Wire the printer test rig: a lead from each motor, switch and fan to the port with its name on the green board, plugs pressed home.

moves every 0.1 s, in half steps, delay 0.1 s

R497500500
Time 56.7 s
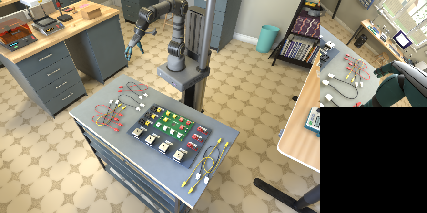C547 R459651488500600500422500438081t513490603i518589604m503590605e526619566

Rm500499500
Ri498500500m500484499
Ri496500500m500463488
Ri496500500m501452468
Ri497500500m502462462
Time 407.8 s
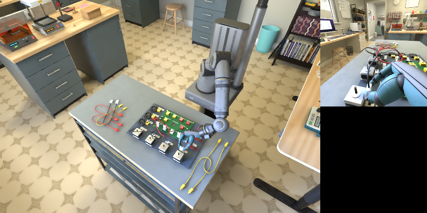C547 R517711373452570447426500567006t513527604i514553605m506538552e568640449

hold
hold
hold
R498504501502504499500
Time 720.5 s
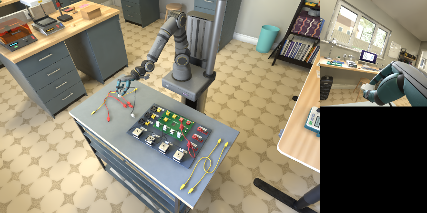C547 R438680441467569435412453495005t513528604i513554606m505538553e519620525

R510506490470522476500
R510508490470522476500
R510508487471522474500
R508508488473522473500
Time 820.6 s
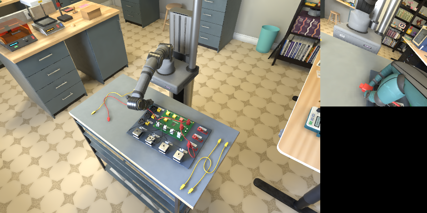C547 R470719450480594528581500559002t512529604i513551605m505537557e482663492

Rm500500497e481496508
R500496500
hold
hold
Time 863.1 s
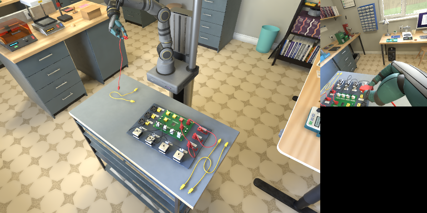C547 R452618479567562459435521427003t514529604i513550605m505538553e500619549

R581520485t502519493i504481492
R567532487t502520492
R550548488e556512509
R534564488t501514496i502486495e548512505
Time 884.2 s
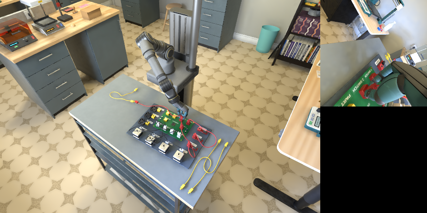C547 R521718426492599485588500452001t512531604i513551606m506538552e472643510

hold
hold
R494518499502498490500
R492516499502498480500
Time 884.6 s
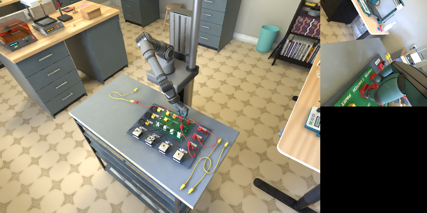C547 R521718426492599485588500452001t513531604i513551606m506538552e471644510

R489516499503498472500
R489516499501500473500
R490516498501500479500
R494514499
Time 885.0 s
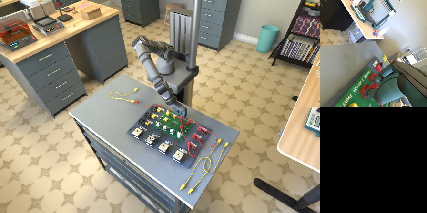C547 R520718426505599486587489452001t513531604i513551606m506538552e464649510

hold
R499514498499500498500
hold
hold
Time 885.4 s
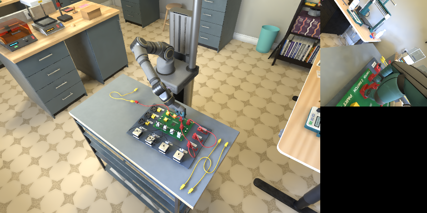C547 R520718426510598485586484452001t513531604i513551606m506538552e462651511

hold
R497514497503498503500
R497514497505498506500
R499516496508500509500
R499516496508500509500
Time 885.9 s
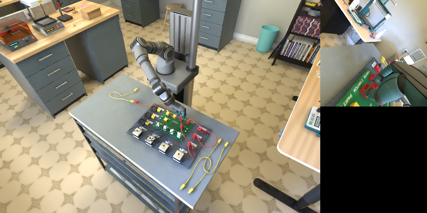C547 R520718426509599486587485452001t513532604i513551606m506538552e463650510

hold
R497518497
hold
hold
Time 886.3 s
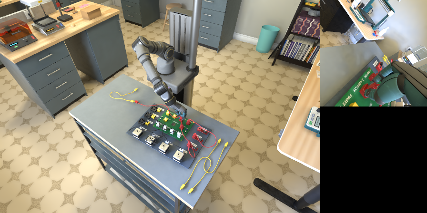C547 R520718426505599489587490452001t513531604i513551606m506538552e465649509

hold
R499516498504504505500t504529485i507469483
R499512498505508506500t503525488i506472486
R499510498508510509500t503523490i505474488
R499506498506510508500t502521491i504476490
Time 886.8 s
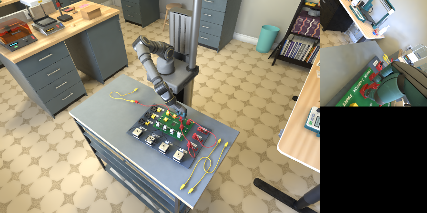C547 R520718426503599490586493450001t513531604i513551606m506538552e467648509

R499504498505508506500t502520492i504478491
Rt502519492
Rt502519493i502479492
Rt502519493i503480492
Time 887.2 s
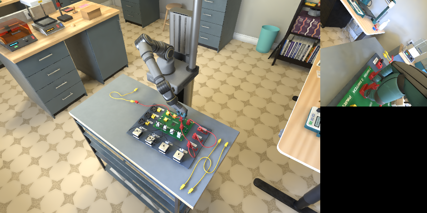C547 R520718426499600493584497446002t513530604i514551606m506538552e470645509

Rt502518493
Ri494483492
Rt503515494i493491495
hold
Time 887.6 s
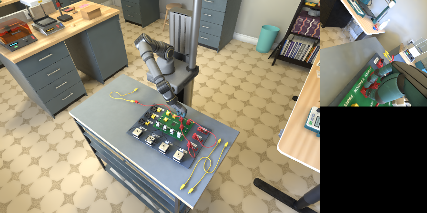C547 R520718427499600494584497446000t510534603i521541603m506538552e470645509

Ri499491495
R493500485
R493500488
R491496489
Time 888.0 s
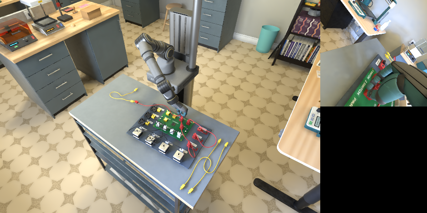C547 R521718428499600495584498446000t507534603i515542603m506538552e470645509

R497496500i501494498
R500492503
R501490504t505513495
R504488505
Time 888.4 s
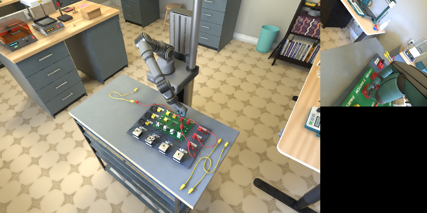C547 R520718428499600494584498445000t510535603i515538602m506538552e470644510

R503490503
hold
Rt504495502i498509504m500499502
Ri499505503m500498510
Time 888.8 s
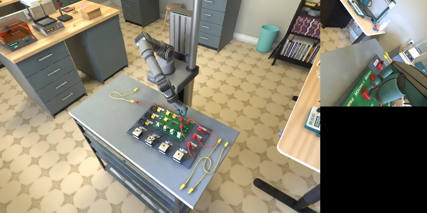C547 R521716428499600494584498445000t508536602i515538602m506538552e470643511

Rt505496502i499504503
Rt504502500i500501500
Rt502510497i501493497m500501501
R500496503t501509497i501494497
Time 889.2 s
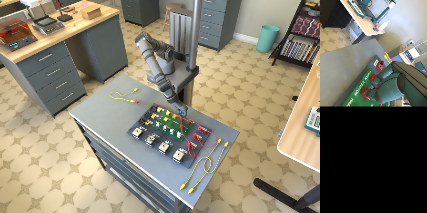C547 R521716428499600493584497445000t513532604i514543605m506536562e470643511

R501492504t500499500i500503500
R505486509t500487501i499514501m500500501
R506484511502500499500t500483501i499518501
R507476512
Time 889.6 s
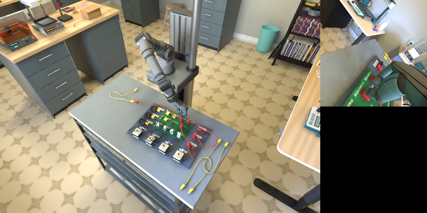C547 R521715429499600493584497445000t513532604i514546605m506537561e470642512

R507466512
R508460509
R504458505
R501468502
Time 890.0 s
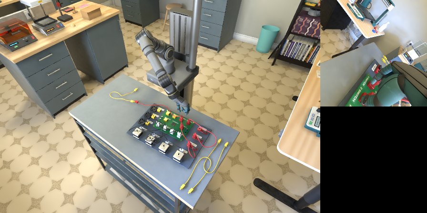C547 R523710431499600494584497445018t513518605i513561606m506537562e471639514

R500480500500498500500
hold
hold
hold
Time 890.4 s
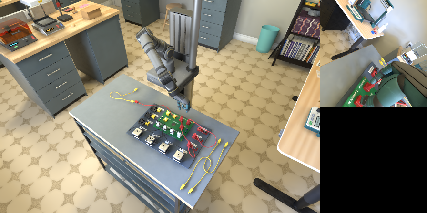C547 R523706431499600494584498446019t513517605i513561606m506537562e472638515

R496502498498502501500t500504499i500497499
R495506494t500509499i500493499m500500499
R493512488497504505500t500504499i500497499m499500500
R490516485495506507500t501507499i501493499m500500499
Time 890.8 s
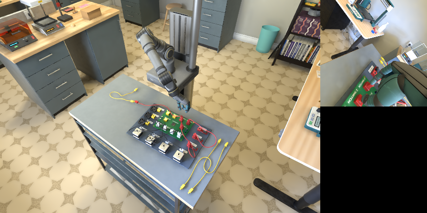C547 R523707430498600494584498445012t513522604i513557605m506537562e472638515

R489520483494506508500t500497501i500502501m500500501
R490520485495506507500
R493520488
R494518492t500498500
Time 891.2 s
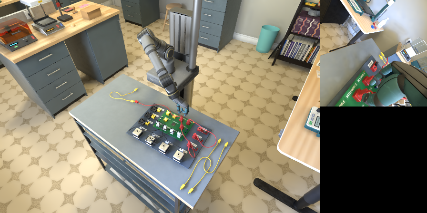C547 R521710427494599491582500442013t513521605i513558606m505537562e474639513

R495516497
R496512498
hold
hold
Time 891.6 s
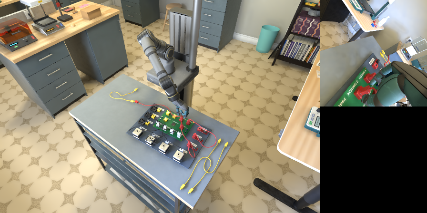C547 R521713426493599490582500442015t513520605i513559606m505537562e474640512

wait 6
R500500500
R500502500
R499504498
R499506498
hold
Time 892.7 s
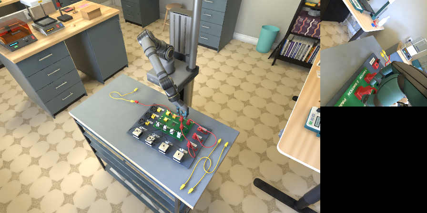C547 R521714426493599490582500442015t513520605i513559606m505537562e474640512

hold
hold
Rt500503500i499496500
Rt500506500i500494500
Ri500493500
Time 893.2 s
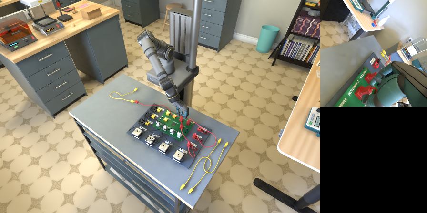C547 R521714425493599490582500442011t513522605i513556606m505537562e474640511

Rt500505500i501493500
Rt500504500i501493500
Rt500504500i501493500
Rt501504499i501493498
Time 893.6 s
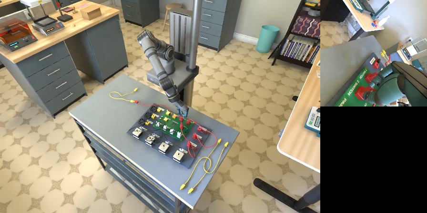C547 R521714425493599490582500442005t513526605i513550607m505537562e474640511

Rt502515495i503483493m500500498
Rt503525489i505475487m500500497
Rt503528487i505473485
Rt503529487i504472485m500500497
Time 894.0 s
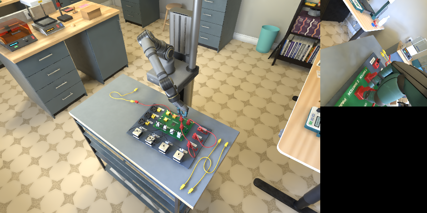C547 R521714425493599490582500442002t513527604i514548606m505537560e474640511

Rm500500497
hold
Rm500500497
hold
hold
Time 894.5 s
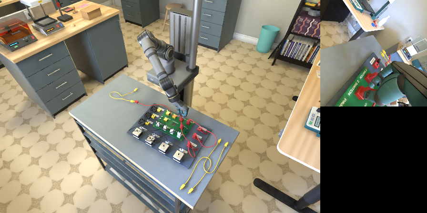C547 R521714425493599490582500442002t513528605i514548606m505537556e474640511

R498500501t504531485i506470483m500500498
Rt504531484i506470482m500500498
R498502501m500500498
R497504500m500501498
hold
R497506500
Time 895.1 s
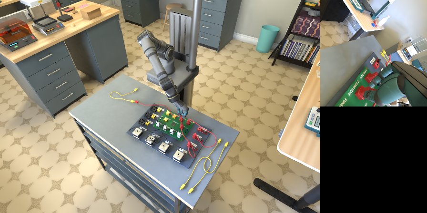C547 R521715426493599490582500442002t512528604i513548606m506537554e474640511

hold
R498508501
hold
R497510500
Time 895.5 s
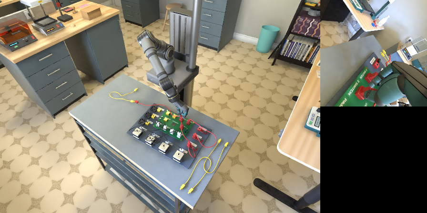C547 R521715425493599490582500442002t512528604i513548606m506538553e474641511

R497508500
hold
hold
R497508500t506531484i507469482
hold
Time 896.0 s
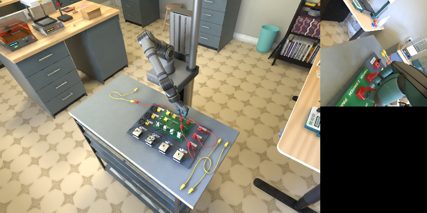C547 R521715425493599490582500442002t512528604i513548606m506538553e474641511

R497510500
R497512500t505532484
hold
R497514500
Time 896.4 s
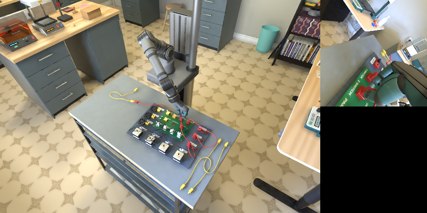C547 R521715425493599490582500442002t513528604i513548606m506538553e474641511

hold
R497516500
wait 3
R497512500t505529487i506472485
R499508498t504526488i505474487
R499506498t504524490i505476489
R499502498t504523491i504478490
Rt504522491
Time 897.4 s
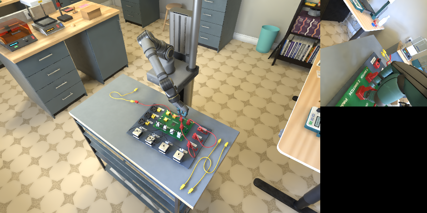C547 R521715425493599490582500442003t513528604i513548606m506538553e474641511

R499500498t504522492i504479491
Rt503521492i503480491
R499498498
Ri503481491
hold
R498500501
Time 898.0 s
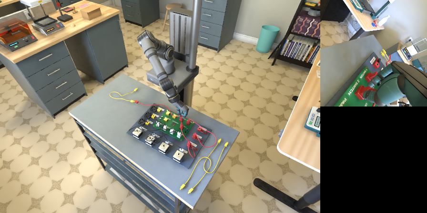C547 R521715425493599490582500442003t514527605i515548606m506538553e474641511

hold
hold
R498498501
hold
R498496501
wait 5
Rt503520493i502481492
hold
hold
Rt503521492
hold
R500496500
R500494500
hold
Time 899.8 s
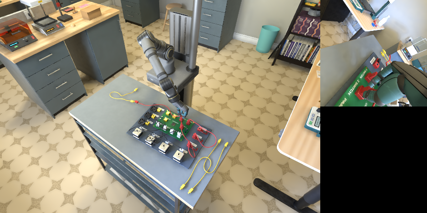C547 R521715425493599490582500442003t514527605i515548606m506538553e474641511

R500492500
hold
hold
hold
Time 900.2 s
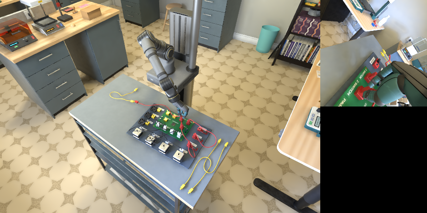C547 R521715425493599491582500442003t514527605i515548606m506538553e474641511

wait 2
R500498503t503526488i503475487
R498500504t504528487i504474486
R497502503
R497504503
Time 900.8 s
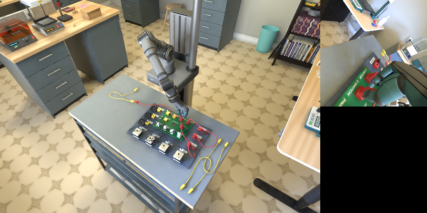C547 R521715425493599490582500442003t514528604i514548606m506538553e474641511

R498508501
R498510501
R498510501
hold
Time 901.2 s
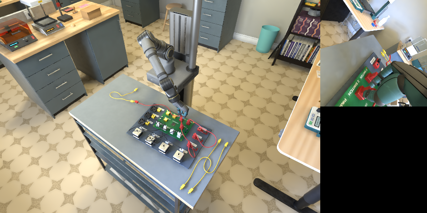C547 R521715425493599490582500442002t514528604i513548606m506538553e474641511

R497510500
hold
Rt503526488
R498510501
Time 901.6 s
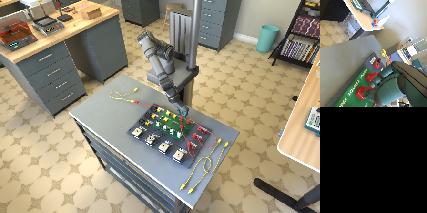C547 R521715425493599490582500442002t514528604i513548606m506538553e474641511

hold
hold
R499500498500500500500
hold
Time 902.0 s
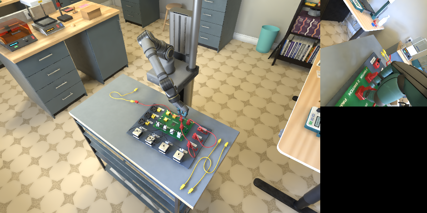C547 R521715425493599490582500442003t514528604i513548606m506538553e474641511

hold
hold
R500500500
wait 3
Rt502526489i505476488
Rt500513496i502488496
Rt500499500i500501500
R497500500
Rt500499500i500502500
R497500500t500499500
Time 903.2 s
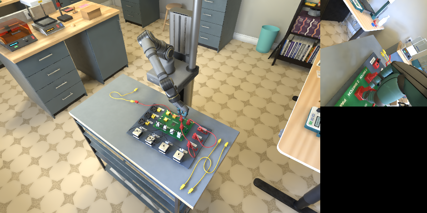C547 R521715425493599490582500442006t514525605i513549606m506538553e474641511

Rt500497500i499503500
Rt499492499i499510499m500500503
Rt499490499i499511499m500499506
Rt499494500m500499504
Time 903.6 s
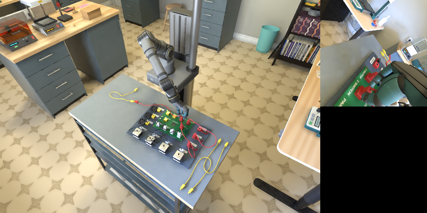C547 R521715425493599490582500442016t513519604i512557605m506538555e474641511

Ri500504500m500499505
Rm500500505
Rt500501500
R498500501
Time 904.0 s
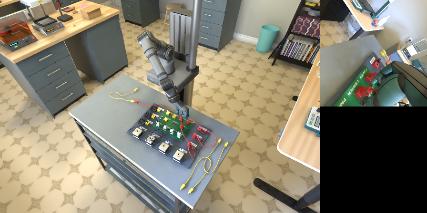C547 R521715425493599490582500442020t513516605i512562605m506537561e474641511

R498502504
R498494504
R499478506
R501452504
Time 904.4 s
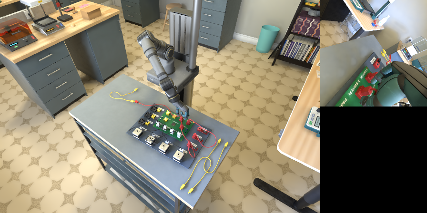C547 R521715425493599490582500442020t513517604i512562605m506537562e474641511

R504428507
R498416510504496499500
R487420516507492499500
R465440521516484500500
